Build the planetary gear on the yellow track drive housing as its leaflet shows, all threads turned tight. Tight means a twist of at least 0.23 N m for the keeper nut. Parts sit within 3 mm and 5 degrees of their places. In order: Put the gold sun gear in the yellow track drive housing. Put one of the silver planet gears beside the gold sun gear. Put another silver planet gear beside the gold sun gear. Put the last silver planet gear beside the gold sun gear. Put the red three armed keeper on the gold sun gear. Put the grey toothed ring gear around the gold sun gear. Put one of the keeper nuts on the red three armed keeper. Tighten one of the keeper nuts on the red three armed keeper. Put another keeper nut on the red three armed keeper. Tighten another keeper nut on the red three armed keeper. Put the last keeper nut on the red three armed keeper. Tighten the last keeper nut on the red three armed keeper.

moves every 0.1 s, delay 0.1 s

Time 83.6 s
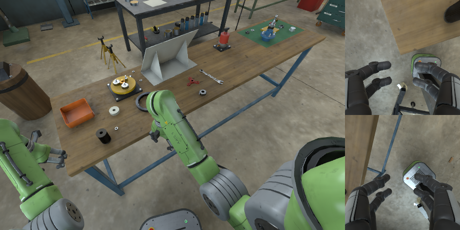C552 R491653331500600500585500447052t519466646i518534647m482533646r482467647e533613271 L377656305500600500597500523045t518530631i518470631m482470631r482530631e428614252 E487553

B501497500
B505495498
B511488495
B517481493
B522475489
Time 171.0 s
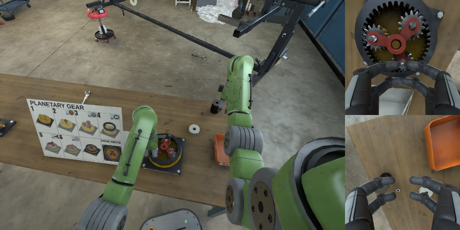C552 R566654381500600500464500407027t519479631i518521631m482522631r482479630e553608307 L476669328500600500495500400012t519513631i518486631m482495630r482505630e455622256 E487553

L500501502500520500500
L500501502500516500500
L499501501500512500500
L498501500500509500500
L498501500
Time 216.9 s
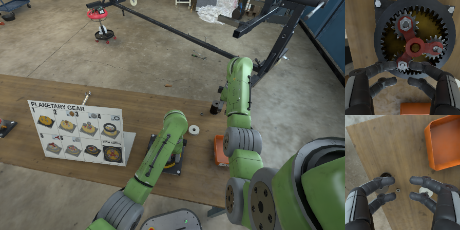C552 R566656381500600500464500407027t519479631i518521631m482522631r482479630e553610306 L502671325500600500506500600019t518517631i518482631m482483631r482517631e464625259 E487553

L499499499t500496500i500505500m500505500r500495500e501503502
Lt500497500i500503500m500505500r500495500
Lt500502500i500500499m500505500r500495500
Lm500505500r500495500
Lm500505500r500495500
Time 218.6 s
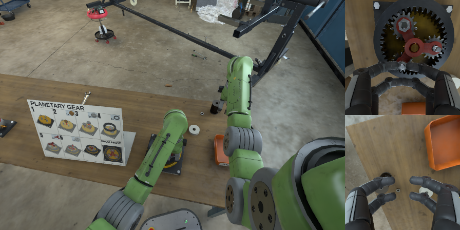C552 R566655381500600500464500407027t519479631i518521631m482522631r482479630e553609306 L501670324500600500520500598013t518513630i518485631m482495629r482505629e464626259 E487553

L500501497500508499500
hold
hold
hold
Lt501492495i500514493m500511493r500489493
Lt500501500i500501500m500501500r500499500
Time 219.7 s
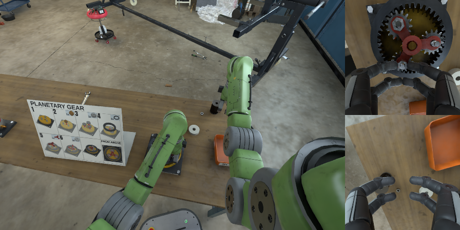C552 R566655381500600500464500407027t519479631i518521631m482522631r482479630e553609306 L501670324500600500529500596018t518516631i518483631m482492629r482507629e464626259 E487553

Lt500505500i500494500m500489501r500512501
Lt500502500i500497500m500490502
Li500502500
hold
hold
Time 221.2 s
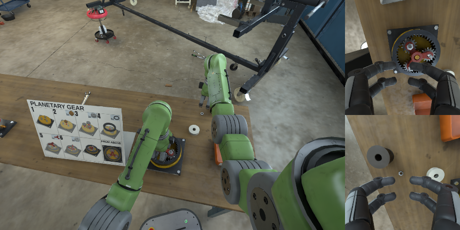C552 R542665395501600499464499407027t519479631i518522631m482522631r482479630e544608319 L484653318501600501529499596025t518520631i518480631m482481631r482519630e457618250 E487553

R489535505 L450499483
R496530501 L450500483
R499521499e500507499 L452500483e489492476
R500513499e500503500 L455501484
R500506499e501501500 L462500487
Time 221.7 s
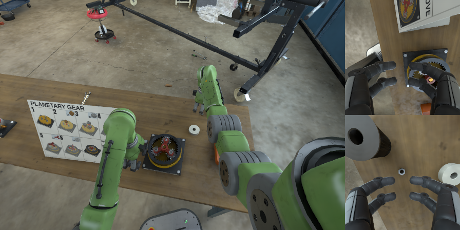C552 R539679397500600499464499407027t519479631i518522631m482522631r482479630e542611320 L459653310501600500529499596025t518520631i518480631m482481631r482519630e449617237 E487553

R500504498e500502499 L471501489
L480500493
L488500496
L494500497
L497500497
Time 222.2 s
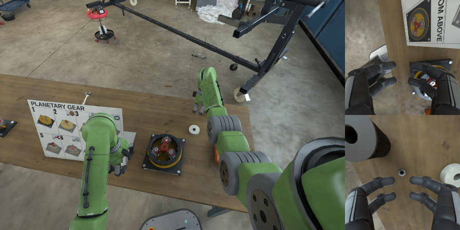C552 R539680397500600500464500407027t519479631i518522631m482522631r482479630e542612320 L450653307501600500529500596025t518520631i518480631m482481631r482519630e449617234 E487553

hold
hold
hold
R501508499
R503516499
R502518498
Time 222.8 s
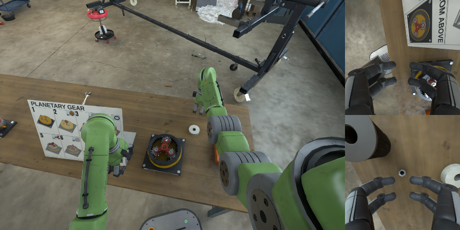C552 R540683397500600499464500407027t519479631i518522631m482522631r482479630e543612321 L449653307500600500529500596025t518520631i518480631m482481631r482519630e449617234 E487553

R501515499
R500512499
R500507499
R500503499
R500501498
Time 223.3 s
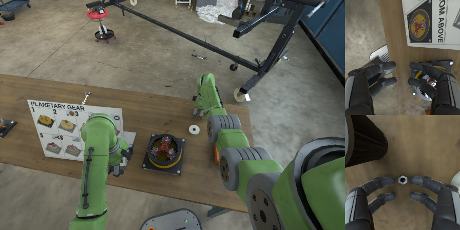C552 R540689397500600499464500407027t519479631i518522631m482522631r482479630e543613321 L449653307500600500529500596025t518520631i518480631m482481631r482519630e449617234 E487553

R500501498
hold
hold
Rt500506500i500495500m500495500r500505500
Ri500490500m500490500r500510500
Rr500507500
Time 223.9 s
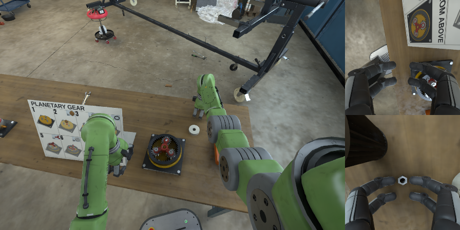C552 R540689397500600500464500407019t519483630i518518630m482518630r482482630e543613321 L449653307500600500529500596025t518520631i518480631m482481631r482519630e449618234 E487553

Rt500503500i500495500m500495500r500505500
Rt500498500i500500499m500501500r500500499
Rt500500499i500497498m500498498r500503498
Rt500502498i500494497m500495497r500506497
hold
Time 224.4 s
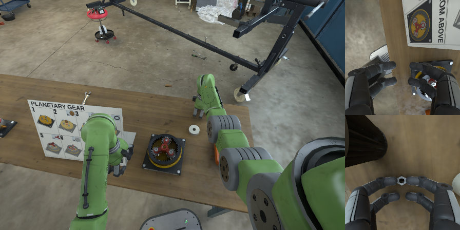C552 R540690397500600500464500407014t519484630i518514629m482512629r482488629e543613321 L449653307500600500529500596025t518520631i518480631m482481631r482519630e449617234 E487553

R500496499t500505499i500493498m500494498r500506498
R500490498
R500479499t500506499i500493498
R500469499t500506498i500492497m500498500r500502500
R499460498
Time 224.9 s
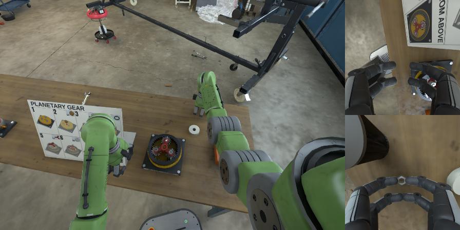C552 R540682397500600500464500407013t519485631i518513631m482507628r482493627e543613320 L449653307500600500529500596025t518520631i518480631m482481631r482519630e449617234 E487553

R497454496500501500500
R494457493500503500500
R489469489499505500500
R488481487499505500500
R490489490499504500500
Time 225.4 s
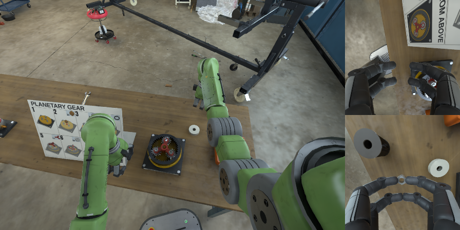C552 R537664394500600501459501409012t519485631i518513631m482507628r482493628e541611316 L449653307500600500529500596025t518520631i518480631m482481631r482519630e449617234 E487553

R494495493
R496497496499501500500
hold
hold
hold
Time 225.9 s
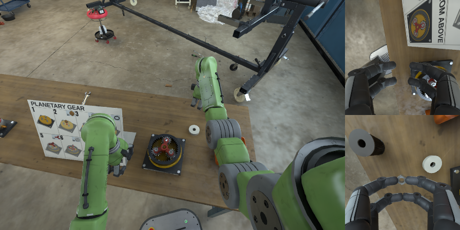C552 R535663392500600500457500410012t519485631i518513631m482507628r482493628e540611315 L449653307500600500529500596025t518520631i518480631m482481631r482519630e449617234 E487553

R492499490500504500500
R483499481500508500500
R473499472500512500500
R467499467500514500500
R464500464500515500500
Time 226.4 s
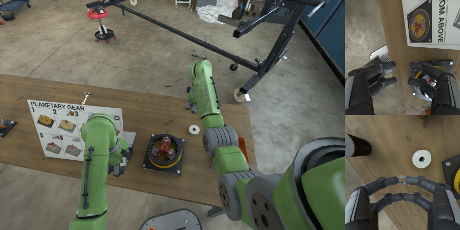C552 R525663382500600501443501418012t519485631i518513631m482507628r482493628e537616307 L449653307500600500529500596025t518520631i518480631m482481631r482519630e449617234 E487553

R464500463499516500500
R464500462499517500500
R463499462499517500500
R463499463499516501500
R463500463499516501500
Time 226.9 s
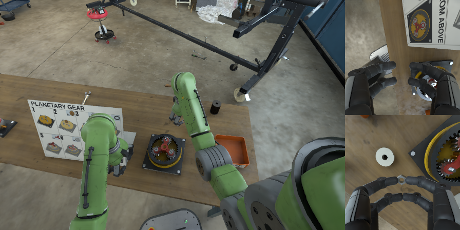C552 R508663365500600501423501436012t519485631i518513631m482507628r482493628e532622295 L449653307500600500529500596025t518520631i518480631m482481631r482519630e449617234 E487553

R464501463499516500500
R466502465499515500500
R472504472499512500500
R480506479499509500500
R489507487499505501500
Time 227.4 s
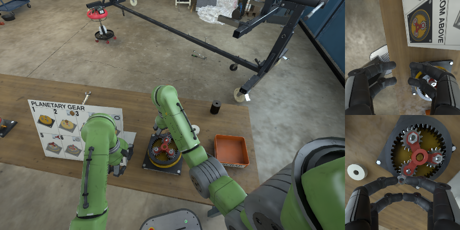C552 R491664347501600500409501459012t519485631i518513631m482507628r482493628e528627285 L449653307500600500529500596025t518520631i518480631m482481631r482519630e449618235 E487553

R496507495500502501500
R499505498
R500503499
hold
hold
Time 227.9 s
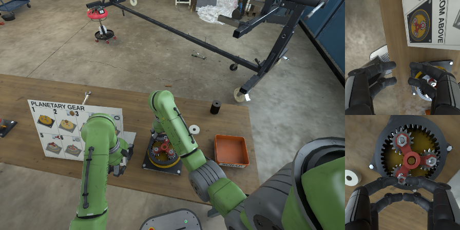C552 R489667346500600500408500460012t519485631i518513631m482507628r482493628e528629284 L449653307500600500529500596025t518520631i518480631m482481631r482519630e449617235 E487553

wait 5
R502499499
hold
hold
hold
R501503500
R502506500
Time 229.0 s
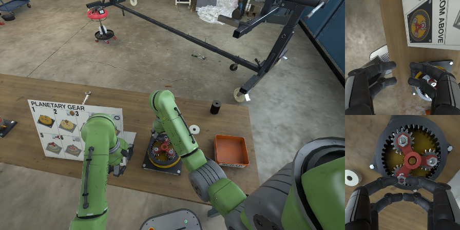C552 R490667346500600500408500460012t519485631i518513631m482507628r482493628e528629284 L449653307500600500529500596025t518520631i518480631m482481631r482519630e449617235 E487553

R502507499
R501505499e501500499
R501503499e501498500
R501501499e501499500
Rt500504497
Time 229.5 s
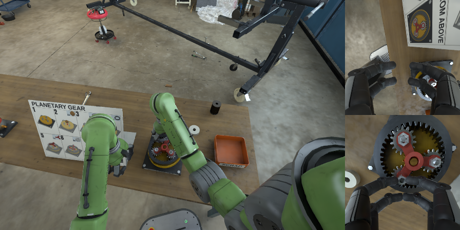C552 R490670346500600500408500460012t519485631i518514631m482507628r482493628e528630283 L449654307500600500529500596025t518520631i518480631m482481631r482519630e449618235 E487553

Ri500492496
hold
Ri500491496
Rm500498499
Rr500502499
R502500500500501500500
R503500500500508500500
R505500501500516500500
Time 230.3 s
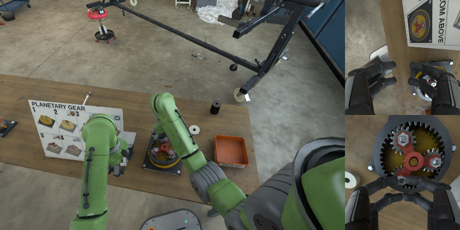C552 R490670346500600500406500465012t519485630i518513631m482507628r482493628e528631283 L449654307500600500529500596025t518520631i518480631m482481631r482519630e449618235 E487553

R505500501500519500500
R505500500500520500500
R506500500501520500500
R506500500501520500500
R505500500500520500500
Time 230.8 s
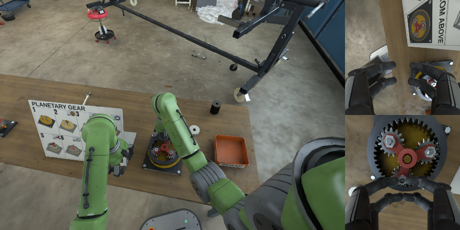C552 R492670346500600500400500496012t519486630i518514631m482507628r482493628e529632283 L449654307500600500529500596025t518520631i518480631m482481631r482519630e449618235 E487553

R505501499500519500500t500503499i500493497
R504500499500513500500t500501500i500497499m500499500r500501500
Rt500499500i500501500m500501500r500499500
Ri500501500m500502500r500498500
Rt500498500i500502500m500502500r500498500
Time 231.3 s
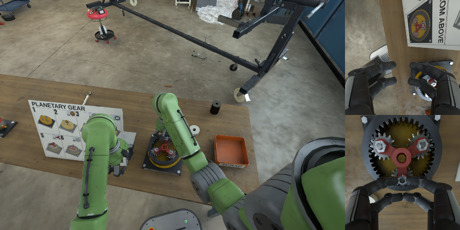C552 R493671346500600500402500518015t519485630i518515631m482507628r482493628e529633283 L449654307500600500529500596025t518520631i518480631m482481631r482519630e449618235 E487553

Rt500497500i500502500m500503500r500497500
Rt500495500i500504500m500507501r500493501
Rt500498500i500504499m500508501r500492501
Rm500507502r500492502
Ri500500499m500505502
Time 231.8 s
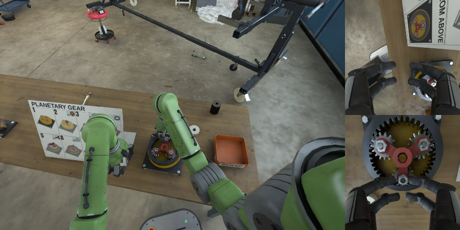C552 R493671346500600500402500518023t519481630i518520631m482515629r482485629e529633283 L449654307500600500529500596025t518520631i518480631m482481631r482519630e449618235 E487553

R501499499i500499500m500503501
R504499499t500500501
R508498499
R511499505i500499500
R510500511
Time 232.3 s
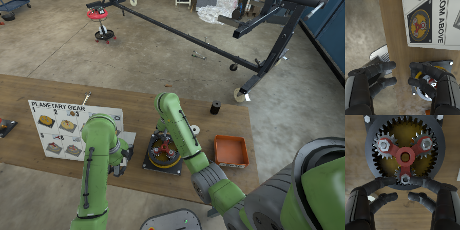C552 R495670347500600500402500518026t519481631i518523632m482518630r482482630e530633283 L449654307500600500529500596025t518520631i518480631m482481631r482519630e449618235 E487553

R495500512i500494498
R479500507i500494498
R482499495i500498499
R495498485
R498499480i500501500
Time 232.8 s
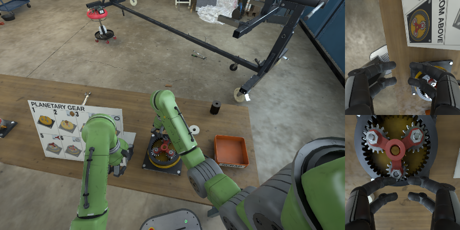C552 R491670348501600500402501518022t518479632i518518630m482518630r482482630e528632284 L449654307500600500529500596025t518520631i518480631m482481631r482519630e449618234 E487553

R495500480t500502499i500501501
R507499485t500504498
R520499492
R517500503
R506500513t500499500
